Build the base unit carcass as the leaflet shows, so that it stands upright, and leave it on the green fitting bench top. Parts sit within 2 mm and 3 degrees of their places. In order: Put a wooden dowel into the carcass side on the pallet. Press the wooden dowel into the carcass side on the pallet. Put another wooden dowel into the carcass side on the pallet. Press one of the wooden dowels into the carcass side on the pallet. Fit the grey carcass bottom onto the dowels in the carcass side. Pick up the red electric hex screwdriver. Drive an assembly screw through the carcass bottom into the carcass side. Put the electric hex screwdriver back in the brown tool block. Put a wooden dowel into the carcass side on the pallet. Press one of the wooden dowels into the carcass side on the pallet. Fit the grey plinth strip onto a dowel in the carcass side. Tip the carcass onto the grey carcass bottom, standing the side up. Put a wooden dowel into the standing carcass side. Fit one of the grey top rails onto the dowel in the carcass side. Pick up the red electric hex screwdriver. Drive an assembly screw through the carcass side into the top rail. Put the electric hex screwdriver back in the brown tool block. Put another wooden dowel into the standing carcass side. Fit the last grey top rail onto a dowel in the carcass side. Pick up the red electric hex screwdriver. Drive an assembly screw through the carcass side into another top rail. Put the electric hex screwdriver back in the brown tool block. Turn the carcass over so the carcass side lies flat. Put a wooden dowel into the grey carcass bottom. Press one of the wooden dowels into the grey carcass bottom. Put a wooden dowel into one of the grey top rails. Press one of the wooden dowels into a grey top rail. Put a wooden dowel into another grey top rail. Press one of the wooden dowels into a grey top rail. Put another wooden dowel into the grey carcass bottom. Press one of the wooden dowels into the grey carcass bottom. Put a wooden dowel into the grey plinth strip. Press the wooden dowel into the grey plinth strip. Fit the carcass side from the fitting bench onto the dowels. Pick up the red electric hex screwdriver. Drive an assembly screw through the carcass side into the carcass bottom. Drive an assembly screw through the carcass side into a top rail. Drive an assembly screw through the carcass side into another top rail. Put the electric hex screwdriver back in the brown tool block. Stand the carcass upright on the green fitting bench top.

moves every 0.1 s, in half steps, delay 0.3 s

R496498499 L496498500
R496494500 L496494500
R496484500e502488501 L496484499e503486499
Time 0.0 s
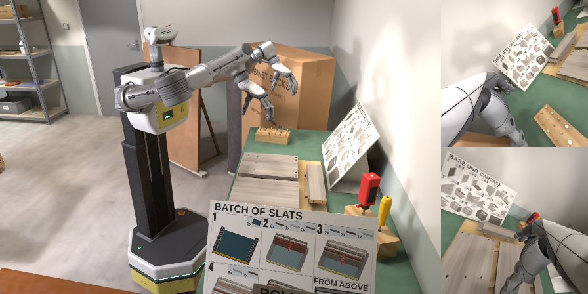C527 R533612552500600500583500443104t509490633i525612635m507613635r489613631e457565499 L578618653500600500418500557104t509510633i525388635m506387635r489387631e525614736

R496470499e502474501 L498470499e503470499
R496458499e502464501 L496456500e503460499
R496450500e503460503 L496448500e503454497
R496452500e503460503 L496452499e503456497
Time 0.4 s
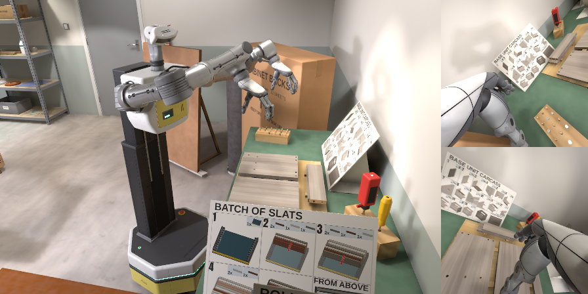C527 R533608552500600500583500444104t509490633i525612635m507613635r489613631e457562499 L578615653500600500418500557104t509510633i525388635m507387635r489387631e525610736

R498460499e504462501 L496458499e503460499
R498458499e502462501 L496458499e501458498
R496456499e502462501 L497456501e501458498
R496458499e502462501 L496458500e501460498
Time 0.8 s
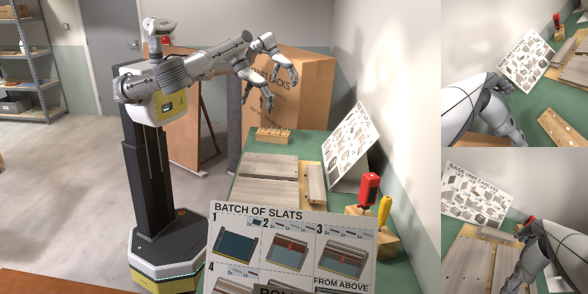C527 R533598552500600500583500444104t509490633i525612635m507613635r489613631e457553499 L578605653500600500418500557104t509510633i525388635m507387635r489387631e526601736

R496460499e502462501 L496460500e501462498
R496458500e502462501 L496458499e503460499
R496460500e504464501 L496460499e503460499
R496460499e504464501 L496460500e501460498
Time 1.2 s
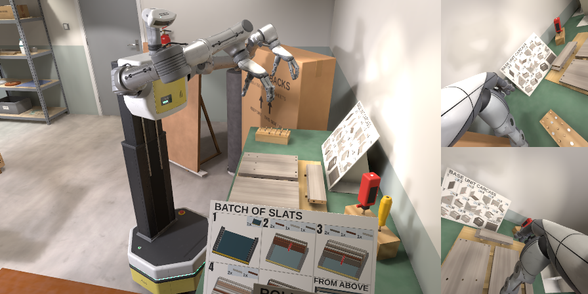C527 R533589552500600500583500444104t509490633i525612635m507613635r489613631e457544499 L578596653500600500418500557104t509510633i525388635m507387635r489387631e525592736

R496460499e502462501 L496458500e501460498
R496464499e504466501 L496462499e501464498
R496474500e504474500 L496474499e501474498
hold
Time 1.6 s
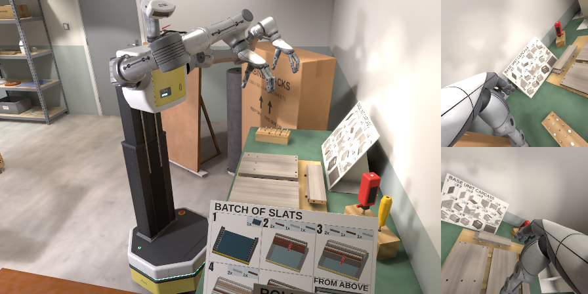C527 R533580552500600500583500444104t509490633i525612635m507613635r489613631e457535499 L578587653500600500418500557104t509510633i525388635m507387635r489387631e525583736

L497496501
hold
hold
hold
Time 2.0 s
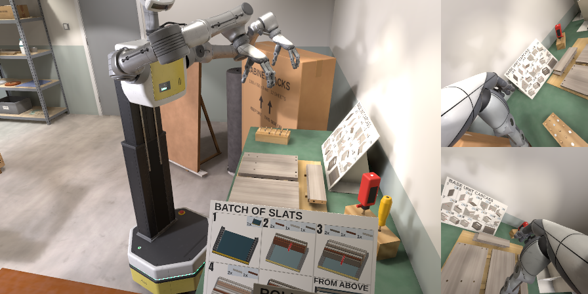C527 R533578552500600499583500444104t509490633i525612635m507613635r489613631e457531499 L578584653500600500418500557104t509510633i525388635m506387635r489387631e525580736

B500500501
B498504507
B494510519
B489516532
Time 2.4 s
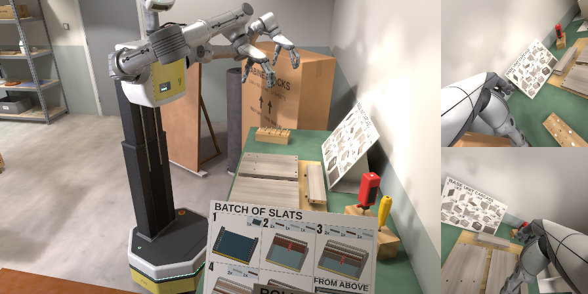C527 R533577553500600500583500444104t509490633i525612635m507613635r489613631e457531499 L578584653500600500417500557104t509510633i525388635m507387635r489387631e525580737

B485523544
B482529554
B479532562
R499498502 B476535569
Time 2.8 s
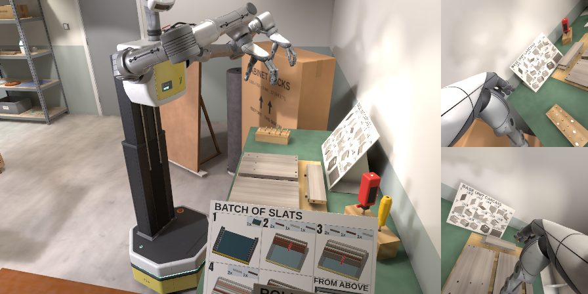C527 R539578571500600500587500452104t509490633i525612635m507613635r489613631e469531512 L575584675500600501413499549104t509510633i525388635m507387635r489387631e514580755

B474537573
B474537574
B475536572
B477534568
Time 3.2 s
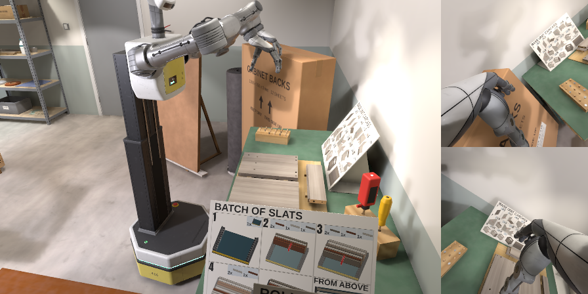C527 R548577618499600499596500470104t509490633i525612635m507613635r489613631e491531545 L561584728499600500404500530104t509510633i525388635m507387635r489387631e486580792

B479531561
B482527552
B486521541
B491515530
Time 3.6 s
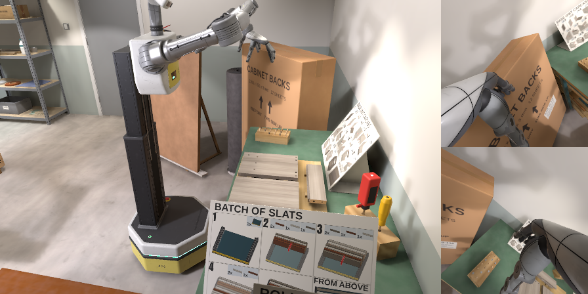C527 R546577666500600499600500491104t509490633i525612635m507613635r489613631e506531581 L536584775500600499400500509104t509510633i525388635m506387635r489387631e450579822

B495508516
hold
hold
hold
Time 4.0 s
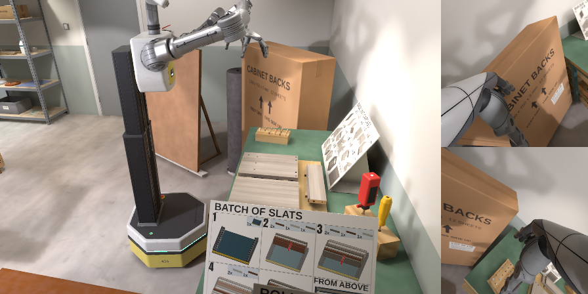C527 R542577686500600499600500500104t509490633i525612635m507613635r489613631e510531598 L522584795500600499400500500104t509510633i525388635m506387635r489387631e432579833

hold
hold
hold
hold
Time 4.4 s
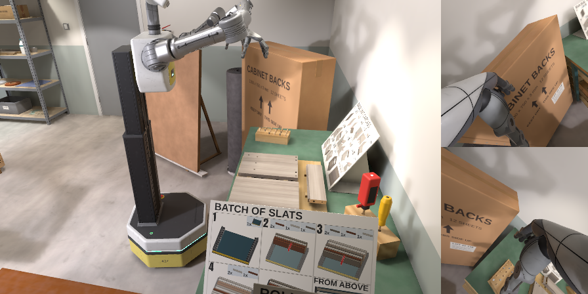C527 R543577685500600500600500500104t509490633i525612635m507613635r489613631e510531598 L522584793500600500400500500104t509510633i525388635m507387635r489387631e431579833

hold
hold
hold
R496498500
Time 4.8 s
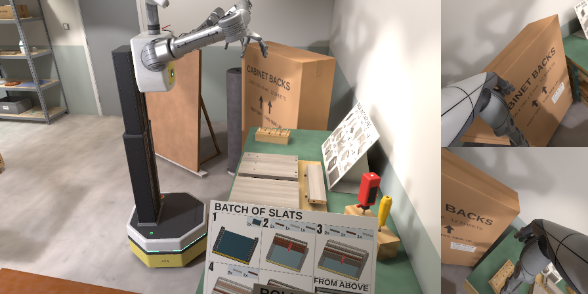C527 R542577686500600499600500500104t509490633i525612635m507613635r489613631e510531598 L522584794500600500400500500104t509510633i525388635m507387635r489387631e431579833

R490500503503500503500
R485506505508502507500
R477512508514504514500e501508496
R468516516518504520500e501508496
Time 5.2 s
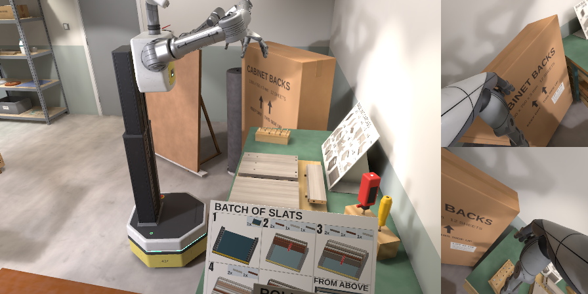C527 R542577686499600500600501500104t509490633i525612635m507613635r489613631e510532598 L522584794500600500400500500104t509510633i525388635m507387635r489387631e431580833

R458516520524506526500e503516493
R449516527530510533500e504524489
R441510531534514539500e503524486
R435504535538518547500e502526484
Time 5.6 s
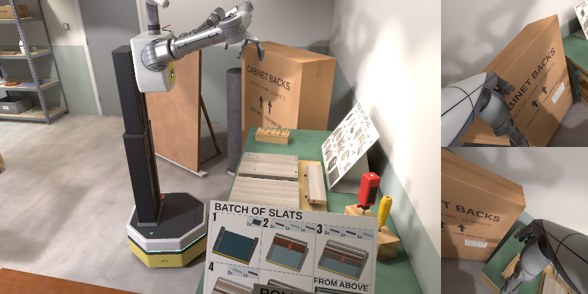C527 R534581691484598514599516498104t509490633i525612635m507613635r489613631e510534597 L522584794500600500400500500104t509510633i525388635m506387635r489387631e432579833

R432494538541524555500e503532482
R431480540544530564500e502534479
R435466539543534570500e502536479
R444452538544540579500e500542477
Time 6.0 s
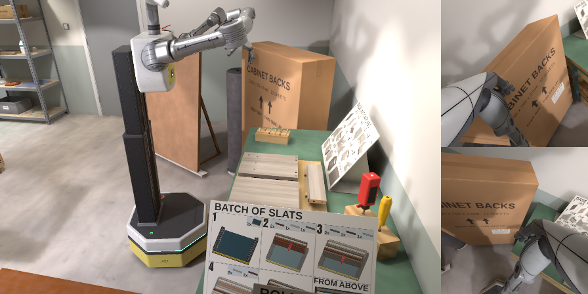C527 R520582700458580543587550493104t509490633i525612635m507613635r489613631e511539593 L522584794500600500400500500104t509510633i525388635m506387635r489387631e431580833

R460436536543546588500e499542476
R482424530540550597500e497546473
R507416522535554604500e496548471
R535418514532558611500e495548474
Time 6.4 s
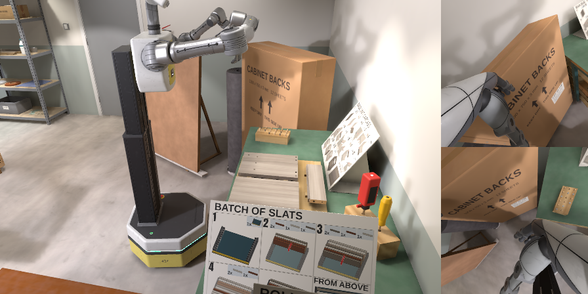C527 R507570711444530577542591495104t509490633i525612635m507613635r489613631e511546588 L522584794500600500400500500104t509510633i525388635m507387635r489387631e431580833

R565426504528558620500e494552472
R592440489524558625500e492554471
R617462475522560631500e489554468
R636486458521560635500e485550466
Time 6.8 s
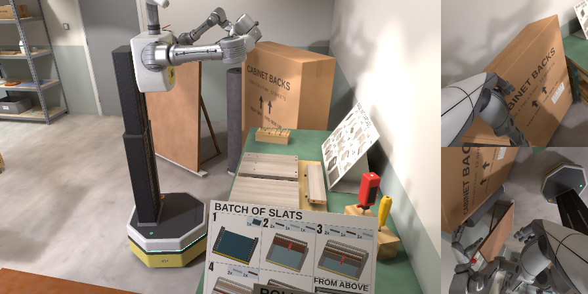C527 R516550716482476595462591516104t509490633i525612635m506613635r489613631e509554582 L522584794500600500400500500104t509510633i525388635m507387635r489387631e431580833

R649512442519560634500e485542466
R656532423517564633500e480532464
R657546400518572631500e477516459
R645556376514578624500
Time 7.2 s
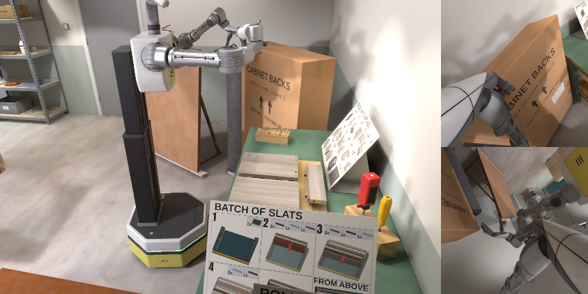C527 R548546708551483584418519553104t509490633i525612635m506613635r489613631e506562575 L522584794500600500400500500104t509510633i525388635m507387635r489387631e432580833

R619556359511578611500
R588550352510576596500e469476458
R558544351508574585500e470474462
R529542353506570578500e470468467
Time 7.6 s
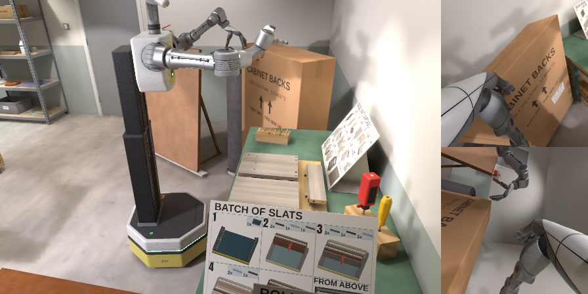C527 R581560682578542546474455585104t509490633i525612635m506613635r489613631e500559565 L522584794500600500400500500104t509510633i525388635m507387635r489387631e431580833

R504536358504566572500e466464465
R482534369504562568500e468466471
R467530380502558561500
R456526393502554556500
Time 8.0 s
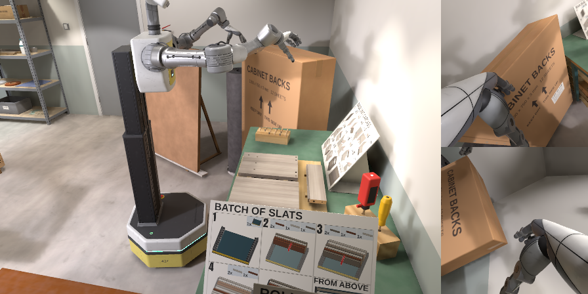C527 R589572649554583514547456577104t509490633i525612635m506613635r489613631e492553556 L522584794500600500400500500104t509510633i525388635m507387635r489387631e431580833

R447522404499548551500
R444516416500542545500
R444510429499538540500
R446506440497532535500e485490490
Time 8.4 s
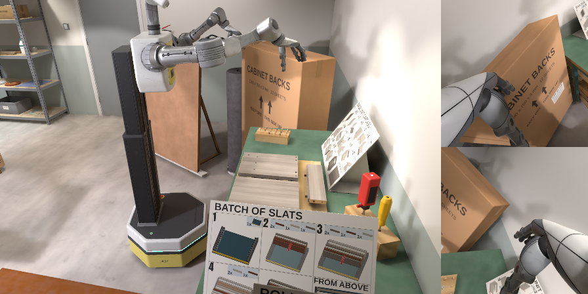C527 R579580625517598501586484549104t509490633i525612635m506613635r489613631e485546550 L522584794500600500400500500104t509510633i525388635m507387635r489387631e431580833

R452502453497526529500e490492494
R461502463498520523500
R470498473498514516500
R479498483498508512500
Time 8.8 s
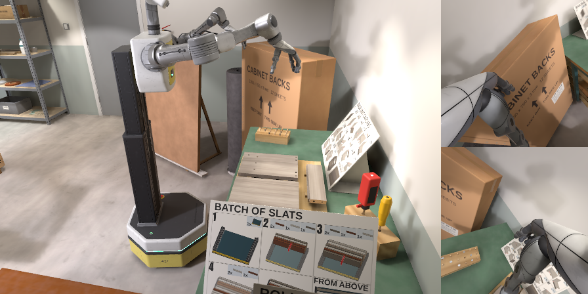C527 R567582612491600500596508526104t509490633i525612635m506613635r489613631e480543547 L522584794500600500400500500104t509510633i525388635m507387635r489387631e431580833

R488498491498504506500
hold
hold
hold
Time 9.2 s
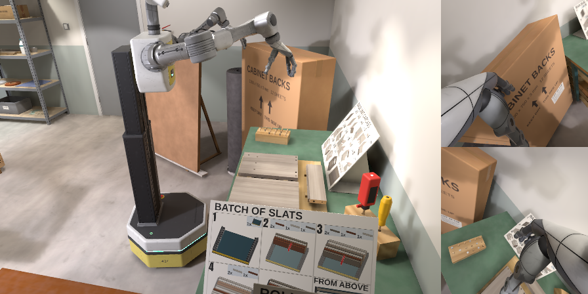C527 R562582608483598500597517518104t509490633i525612635m506613635r489613631e478541546 L522584794500600500400500500104t509510633i525388635m507387635r489387631e431580833

hold
hold
R494498498
hold
R496498499
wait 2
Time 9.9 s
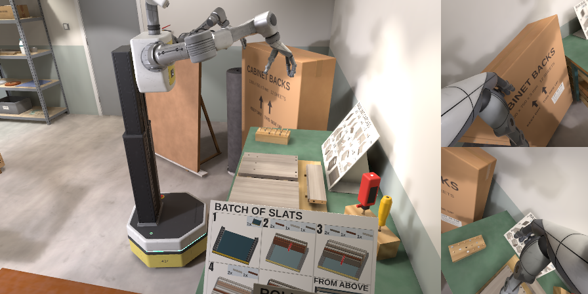C527 R562582608483598500597517518104t509490633i525612635m506613635r489613631e478541546 L522584794500600500400500500104t509510633i525388635m506387635r489387631e431580833

hold
L502500494
L510502487497502501500
L517502479495504502500
L524506471495506502500e534498494
L532506463495508502500
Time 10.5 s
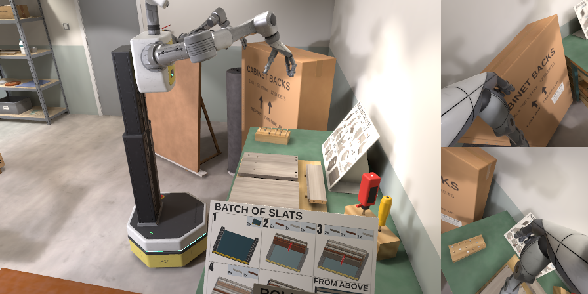C527 R562582608483598500597517518104t509490633i525612635m506613635r489613631e478541546 L523584792499600499400499501104t509510633i525388635m507387635r489387631e433579833

L536506456492510503500
L541506449492510505500e557488486
R496498499 L543506444493510506500e562482483
L545504438494510504500e566478480
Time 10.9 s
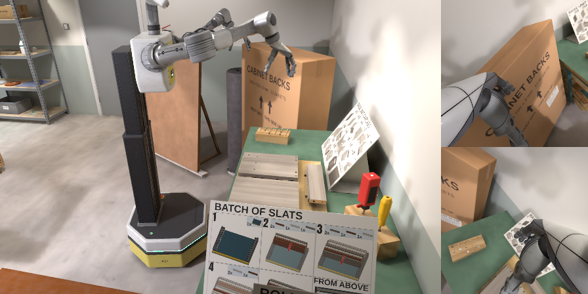C527 R562582608483598500597517518104t509490633i525612635m506613635r489613631e478541546 L531586785496600495400496507104t509510633i525388635m507387635r489387631e441578831

L546502436494510504500e564472480
L545500438496510505500e565464476
L542498441499508504500e561462474
L541494445501506503500e556456477
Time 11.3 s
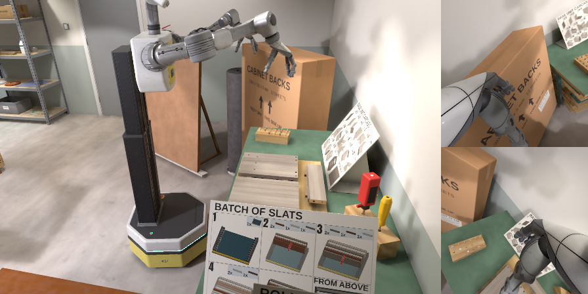C527 R562582608483598500597517518104t509490633i525612635m506613635r489613631e478541546 L541588772490599491401491515104t509510633i525388635m507387635r489387631e455572827

Re507504505 L537492450501504503500e551448473
L534490457501502503500e548448471
L531488465504502501500e541450473
L528486472506500500500e534450474
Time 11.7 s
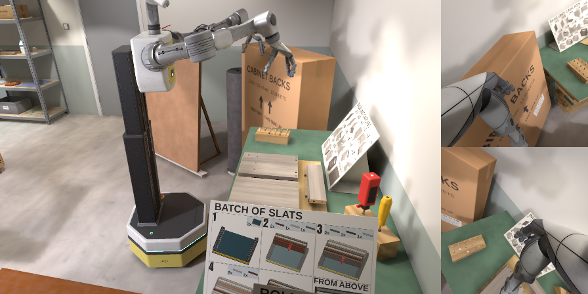C527 R562582608483598500597517518104t509490633i525612635m506613635r489613631e478541546 L551587760485599493403486519104t509510633i525388635m507387635r489387631e467562822

L522486481504498500500e526450476
L520486488504498500500e521454478
L516486491504498500500e519462479
L512486496504498500500e513468484
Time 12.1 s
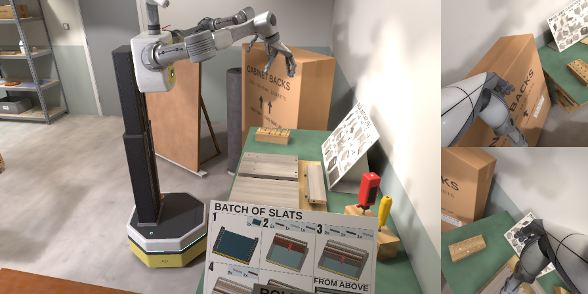C527 R562582608483598500597517518104t509490633i525612635m506613635r489613631e478541546 L557585754482598497403483519104t509510633i525388635m507387635r489387631e474550817

L507488498e509478488
L504492500501498498500e507488492
hold
L498498499501500498500
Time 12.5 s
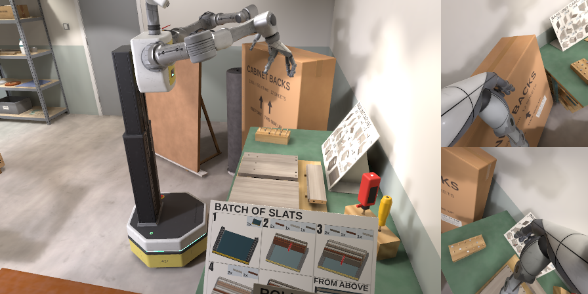C527 R562582608483598500597517518104t509490633i525612635m506613635r489613631e478541546 L561583753482598499403482517104t509510633i525388635m507387635r489387631e476542814

hold
hold
hold
hold
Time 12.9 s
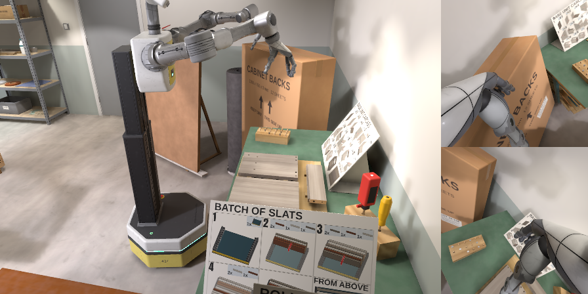C527 R562582608483598500597517518104t509490633i525612635m506613635r489613631e478541546 L561582753483598500403483517104t509510633i525388635m507387635r489387631e476542814

L495498502
L493496502
hold
hold
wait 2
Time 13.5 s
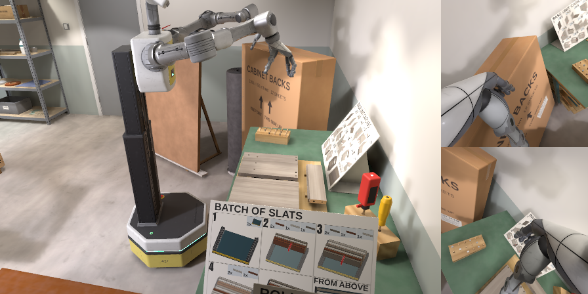C527 R562582608483598500597517518104t509490633i525612635m506613635r489613631e478541546 L561582753483599500403483517104t509510633i525388635m507387635r489387631e476541814

Ri499500500m500493500r500498500
Ri496500500m499472494r499479500
Ri493500500m499446474r499445485
Ri493500500m500445451r500437458
Rm501466457r501455444
Rm501489476r502484457
Rm501498492
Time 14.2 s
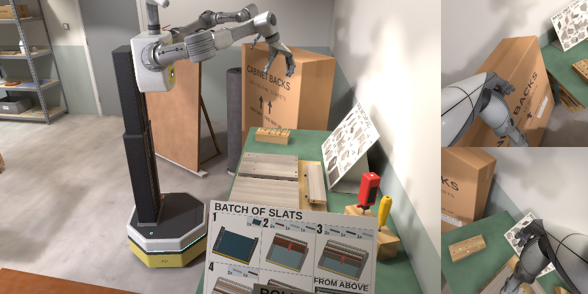C527 R562582608483598500597517518084t509490633i520612635m506569620r487572625e478541546 L561582753483599500403483517104t509510633i525388635m507387635r489387631e476541814

Rm500499494r501500494
Rr500500498
R497504503t501504500i500493501
R494524515501500498500t501507501i499490502
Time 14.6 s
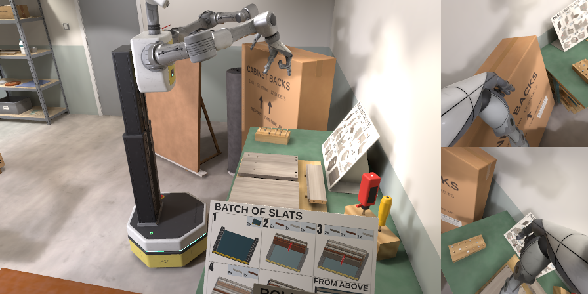C527 R562582608483598500597517518074t509490633i517612634m507548584r489543573e478541546 L561582753483599500403483517104t509510633i525388635m507387635r489387631e476541814

R488546530500502496500t502510501i500488501
R486566542500502496500t502510500i500489500
R483580549500502496500t502511500i500490500
R482584551500502494500t502510500i500490500
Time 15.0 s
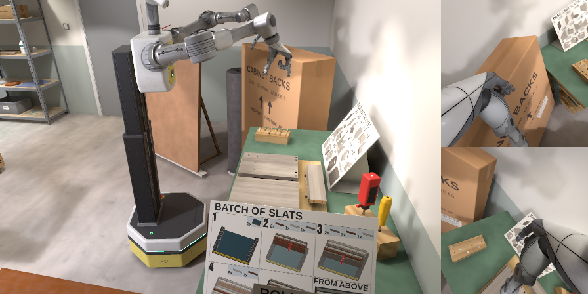C527 R562586610484599500597516518064t510495634i516604636m506547580r489543572e479543546 L561582753483599500403483517104t509510633i525388635m507387635r489387631e476541814

R484586554500502494500t502510500i500490500
R484586552500504494500t502510500i500489500
R482586551500504494500t502510500i500489500
R482586551500502494500t502510500i500489500
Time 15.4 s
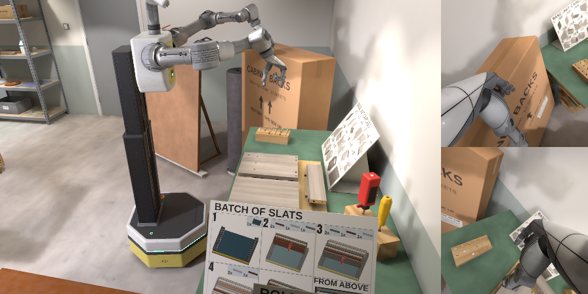C527 R559604621487599500598513516044t512508634i516591636m506547580r489543572e483553548 L561582753483598500403483517104t509510633i525388635m507387635r489387631e476541814

R482586553500502494500t501508500i500489500e530564529
R482586553500502494500t501507500i500489500e527564530
R482588551500502494500t501508500i500494499e524574533
R484586552500502494500t501509500i500494499e523576539
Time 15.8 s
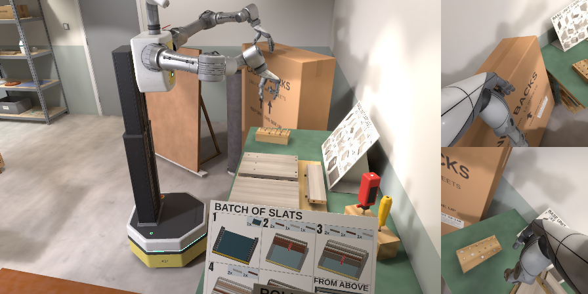C527 R556623633491600500599509514025t514521634i517577636m506547580r489543572e489566552 L561582753483599500403483517104t509510633i525388635m506387635r489387631e476541814

R484586552500502494500t500501500i500498499e520576542
R482586551500502494500t500511497i502484496m500500498r500500498e516578543
R485582545500504494500t500500501i500500501m500501500r500501500e511574543
R486572535500502494500t500503500i499502501m500500501e505562536
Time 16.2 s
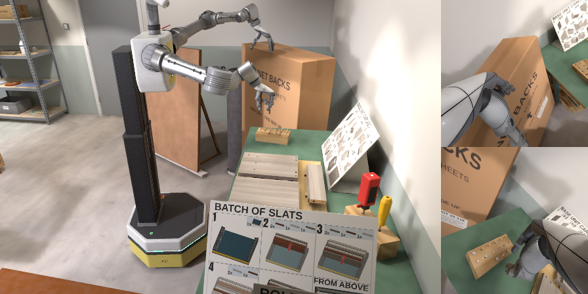C527 R553643645496600500599504512011t515530634i517568635m507547580r489543572e494582560 L561582753483599500403483517104t509510633i525388635m507387635r489387631e476541814

R491562522t500500501r500500501
R495550509501500498500t501516495i502486495m500500499r500500499
R496534500t503529488i505471487m500500496r500500497
R496518499t500499500i500501500m500500499r500499500
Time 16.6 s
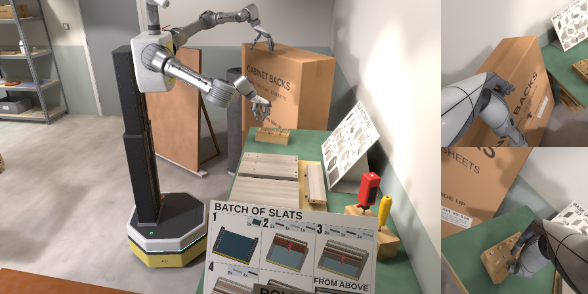C527 R550660654499600500599501511008t516532634i517565635m507547580r489544571e495596568 L561582753483599500403483517104t509510633i525388635m507387635r489387631e476542814

Rt498491504i498512504m500500501r500500501
Rt498491503r500500502
Ri498507502m500500501
R498500499
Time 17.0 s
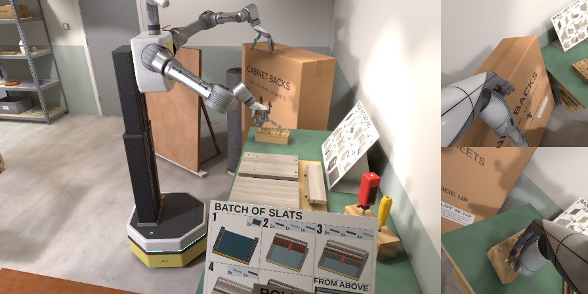C527 R550667655500600500599500511000t517542632i519557633m507547578r489543570e494600569 L561582753483599500403483517104t509510633i525388635m507387635r489387631e476542814

R498510499
R499520497
R498522499
R498516499
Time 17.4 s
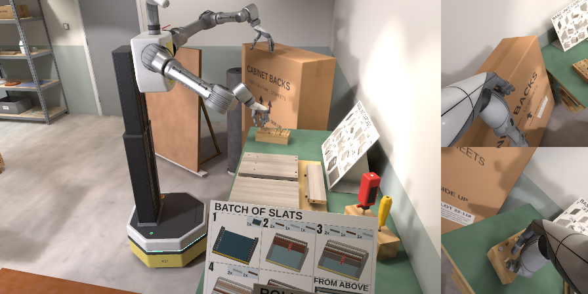C527 R550667655500600500599500511006t516534634i517567636m507547580r489544571e494600569 L561582753483599500403483517104t509510633i525388635m507387635r489387631e476542814

R498508499
hold
hold
Ri500499500
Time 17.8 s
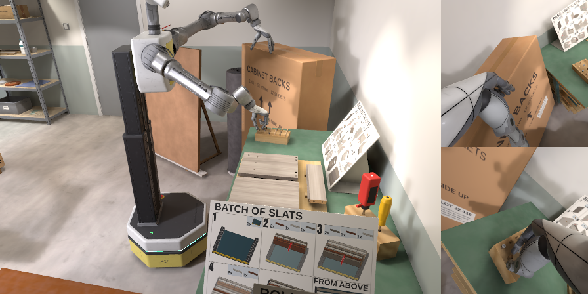C527 R550672655500600500599500511006t516534634i517567636m507547580r489544571e493603570 L561582753483599500403483517104t509510633i525388635m507387635r489387631e476542814

Rt500503500i500496500
Rt501504500i501495500
Ri501494500
Rt501503501i501494500
Rt500503501i500495500
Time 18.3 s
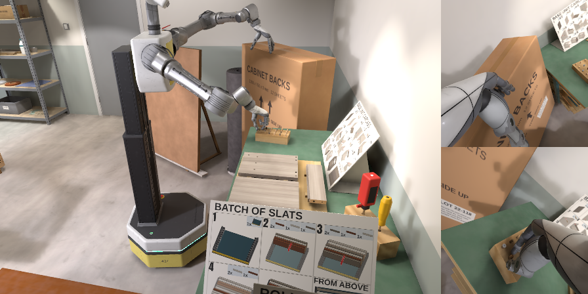C527 R550672655500600500599500511003t516537634i517564636m507547580r489544571e493603570 L561582753483599500403483517104t509510633i525388635m507387635r489387631e476542814

Rt501504500i501494499
Rt500504498i501495498r500500499
Rt501507497i502491497m500500497r500500497
Rt500507497i501492497
